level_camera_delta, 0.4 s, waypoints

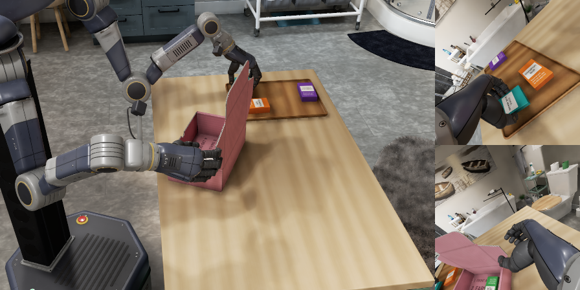R -21 722 926, 45 42 79, 87 0 -50, 39, tips 15 20 124, 21 74 126, 4 74 125, -13 75 122, -28 77 109. L 94 887 1483, 0 100 0, -100 0 1, 45, tips 16 -15 124, 21 -76 125, 4 -75 125, -13 -75 122, -28 -71 109. Base. Camera 1783, 1 61 79, 100 -1 0

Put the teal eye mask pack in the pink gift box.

R500500500500500500499t500500500i500500500r500500500l499500500 L458437373500518500485t500488498i500506499m500505499r500502500l500500500 B500500500
